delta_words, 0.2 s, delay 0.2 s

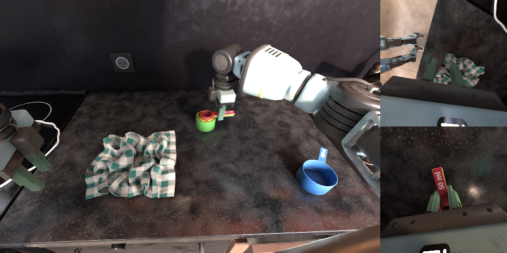R 108 416 495, 0 100 0, 14 0 -99, 18. L -296 308 182, 0 100 0, -21 0 98, 32. Base. Head -12 44. Camera 1379, 0 69 72, 100 0 0

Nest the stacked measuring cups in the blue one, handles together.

R up 18 tipaway 0 close 9 L right 0
